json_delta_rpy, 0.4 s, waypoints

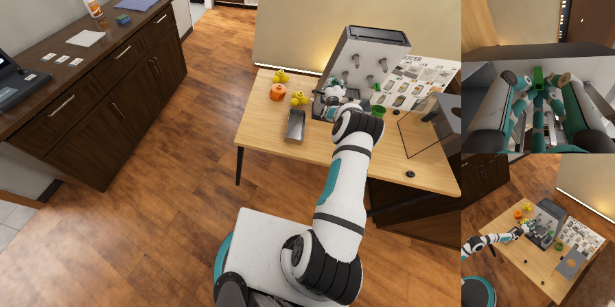R 981 -124 204, 99 -12 1, -10 -83 55, 13, tips 0 -22 145, 20 -4 145, 5 6 146, -8 12 145, -7 -3 146. Base. Head 16 58. Camera 10 205 816, 51 15 -85, 28 -96 0

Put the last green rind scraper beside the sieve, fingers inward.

{"arm": {"position": {"x": 4.8, "y": 0.4, "z": -0.5}, "rotation": {"roll": -0.5, "pitch": -0.1, "yaw": 0.0}, "grip": 0.00, "thumb": {"thumb_x": 0.0, "thumb_y": 8.6, "thumb_z": -4.5}, "index": {"index_x": -9.7, "index_y": -7.3, "index_z": -3.8}, "middle": {"middle_x": -14.6, "middle_y": -8.1, "middle_z": -9.2}, "ring": {"ring_x": 5.9, "ring_y": -6.3, "ring_z": -4.2}, "little": {"little_x": 13.2, "little_y": 12.6, "little_z": -11.1}}, "base": {"forward": 0.0, "left": 0.1, "turn_left": 0.0}}
